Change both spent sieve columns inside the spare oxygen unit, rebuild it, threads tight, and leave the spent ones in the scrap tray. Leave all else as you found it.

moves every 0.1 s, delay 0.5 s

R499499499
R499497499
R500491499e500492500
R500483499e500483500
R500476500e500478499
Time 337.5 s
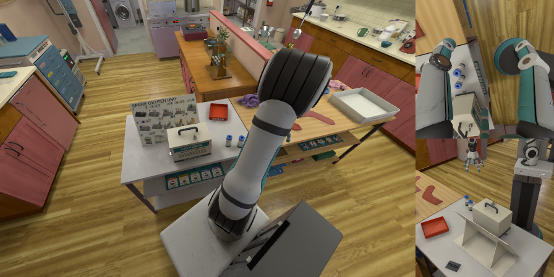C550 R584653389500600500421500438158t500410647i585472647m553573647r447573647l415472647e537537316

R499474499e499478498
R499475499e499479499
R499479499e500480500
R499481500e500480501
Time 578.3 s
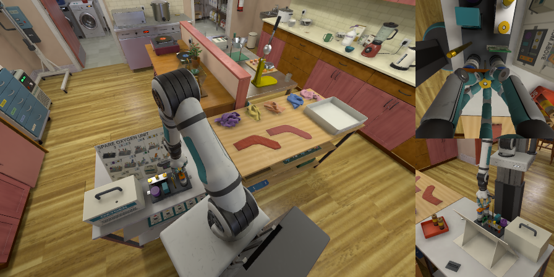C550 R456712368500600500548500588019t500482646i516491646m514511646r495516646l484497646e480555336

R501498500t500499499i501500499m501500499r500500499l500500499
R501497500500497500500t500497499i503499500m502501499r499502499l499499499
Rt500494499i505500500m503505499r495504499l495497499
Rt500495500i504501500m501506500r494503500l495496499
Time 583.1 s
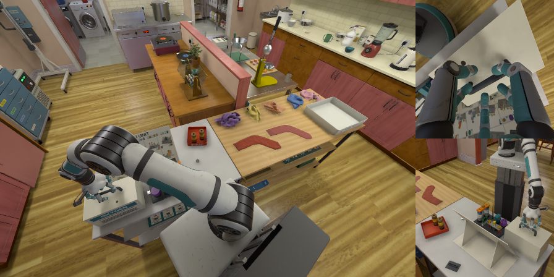C550 R365702327500600500459500591054t500465646i533489647m521529647r479528646l467490647e443576306

Rt500505500i494502499m496495499r503496500l505502500
R502498500t500505500i494502500m499499499r503496500l505502500
Rt500505500r503496500l505502500
Rt500505500i495502500r503496500l505502500
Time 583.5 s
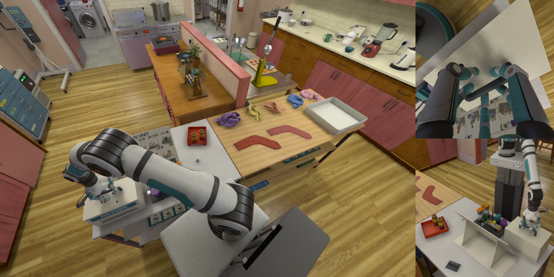C550 R365706327500600500459500591044t500470646i527491647m518524647r482525646l471491647e441578306

Rt500505500i494502499r500500499l506502499
Rt500505500i493502499l506502499
Rt500505500i493503499r499500499l506502499
Rt500505500i494503499l506502500
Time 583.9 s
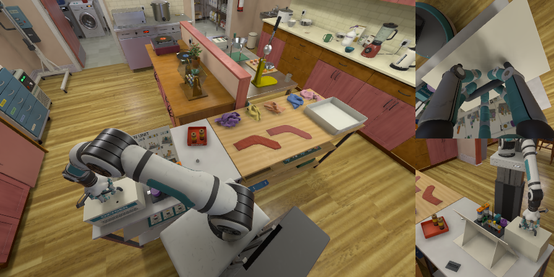C550 R365706327500600501459500591033t500476646i521493647m515520647r485520647l477493647e442578306

Rt500505500i493503499l506502499
Rt500505500i493503499l506503499
Rt500505500i492503500r500499500l507503499
Rt500506500i491503501
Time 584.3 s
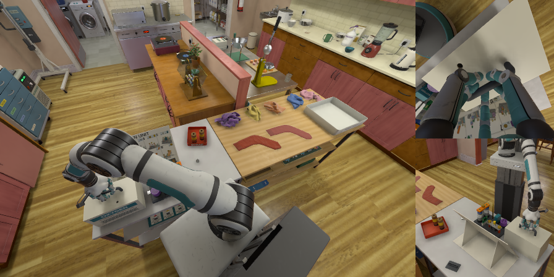C550 R365706327500600500459500591029t500483647i516494648m515521647r486520647l482494647e442578306

Rt500507499l508503500
Rt500504498i491503498r501498499l509503500
Rt500506496i489503493m498495498r503494497l508503494
Rl508502493
